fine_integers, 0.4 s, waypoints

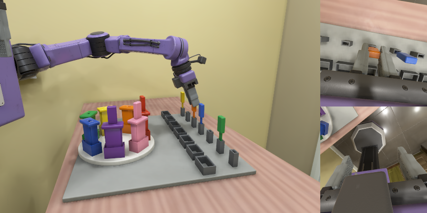R 335 -130 1177, 0 0 -100, 0 -100 0, 94. L 666 366 984, 34 13 -93, 35 -94 0, 23. Base. Camera 646 -385 1174, -14 95 -27, 99 14 -1
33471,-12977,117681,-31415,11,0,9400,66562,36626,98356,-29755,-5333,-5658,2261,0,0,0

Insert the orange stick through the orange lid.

33447,-12999,117687,-31412,12,-3,9400,66570,36629,100186,-29761,-5333,-5654,1150,15,-2,0
